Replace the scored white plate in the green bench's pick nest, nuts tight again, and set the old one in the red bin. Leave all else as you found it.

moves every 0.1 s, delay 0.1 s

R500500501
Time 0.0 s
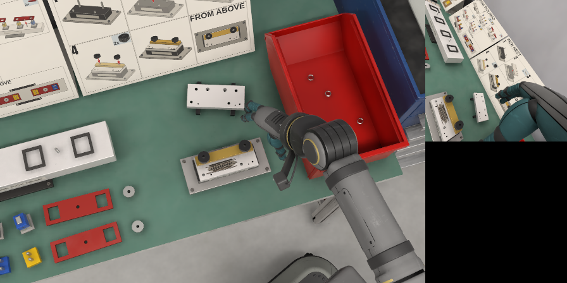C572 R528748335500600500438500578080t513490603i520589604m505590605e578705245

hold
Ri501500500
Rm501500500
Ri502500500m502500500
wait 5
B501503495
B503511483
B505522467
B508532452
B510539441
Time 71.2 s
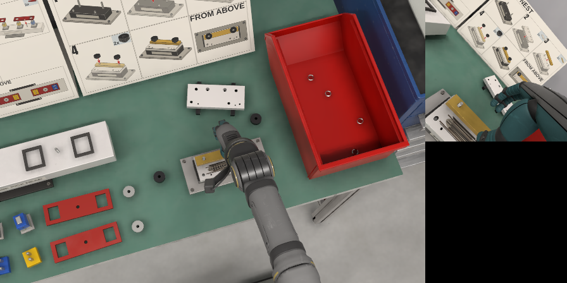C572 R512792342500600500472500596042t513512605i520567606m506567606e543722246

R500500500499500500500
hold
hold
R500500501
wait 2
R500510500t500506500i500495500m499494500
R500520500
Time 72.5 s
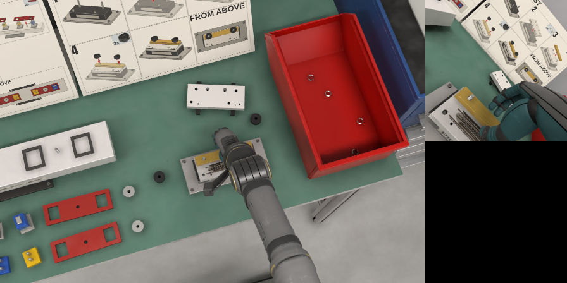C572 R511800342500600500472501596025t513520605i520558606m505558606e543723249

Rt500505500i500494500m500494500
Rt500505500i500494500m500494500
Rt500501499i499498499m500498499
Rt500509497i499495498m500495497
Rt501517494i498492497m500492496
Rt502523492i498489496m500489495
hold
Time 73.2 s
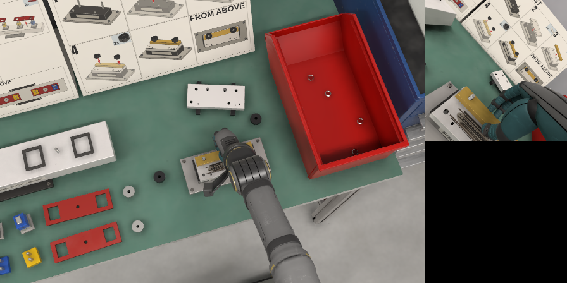C572 R511801342500600500472500596015t513525604i520553605m506553605e543723249

hold
hold
Rt502521492
R501499501
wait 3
R500497501
R500495501
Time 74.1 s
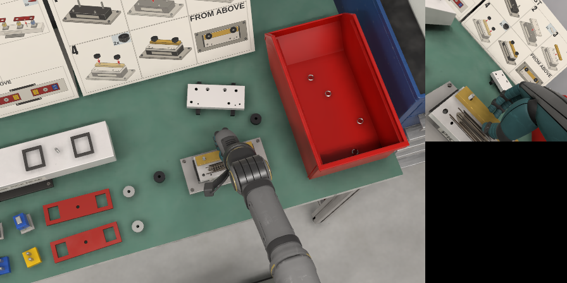C572 R511800342500600500472500596014t513525604i520553605m506553605e543723249

R500491500
R500488500
R501483500
R499480502500501500500
R491482508500505500500
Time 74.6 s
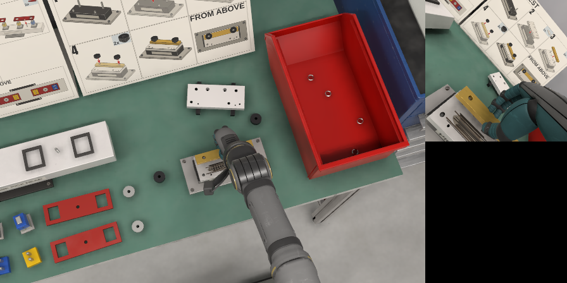C572 R511797342500600500472500596014t513525604i520553605m506553605e543723247

R480487517500511500500
R467493526500516500500
R459499532500519500500
R458511533501519500500
R462524530501518500500
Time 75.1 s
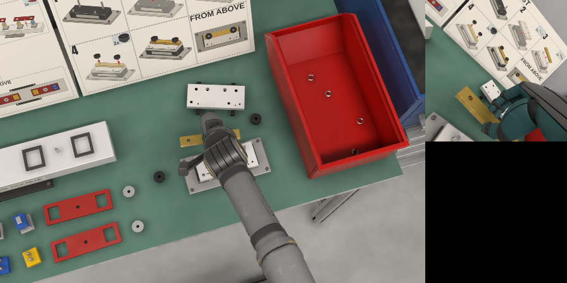C572 R501792350500600499489501599014t513525604i520553605m506553605e539725256

R474537521501512501500
R486544511501507501500
R496541504
R500533500
R501520499
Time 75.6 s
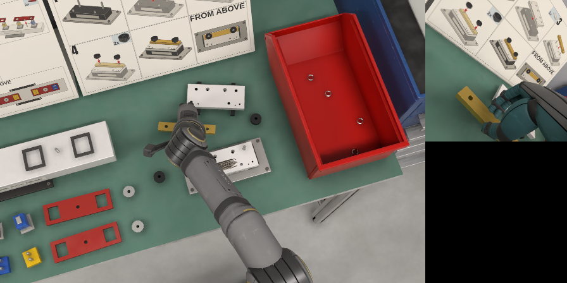C572 R491807358500600500507500600014t513525604i520553605m506553605e530732269

hold
hold
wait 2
Rt501511497i500495499m499494498
R501498501t499500500i500499500m500499500
R501496501t500499500i500501500m500501500
